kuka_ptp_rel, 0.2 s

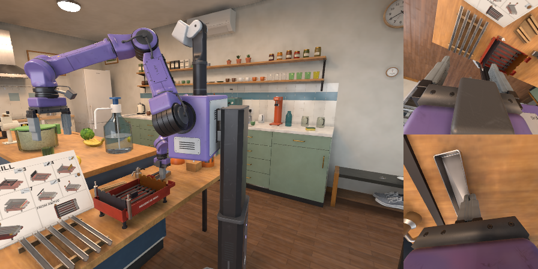R joints 103 42 34 116 62 51 159, 381 -218 21, 0 0 -100, -99 13 0, 2. L joints 160 -16 -35 104 49 -82 -16, 447 380 406, 0 0 -100, 0 -100 0, 94. Torso joints 836. Base. Camera -255 868 540, 32 -93 -20, -95 -32 -1

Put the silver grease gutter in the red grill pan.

R: PTP_REL {A1 4.95, A2 1.74, A3 -0.35, A4 3.85, A5 1.81, A6 2.75, A7 -2.78}
R: GRIP(0.0)
L: PTP_REL {A1 0.13, A2 -0.02, A3 -0.04, A4 0.18, A5 -0.02, A6 0.06, A7 -0.12}
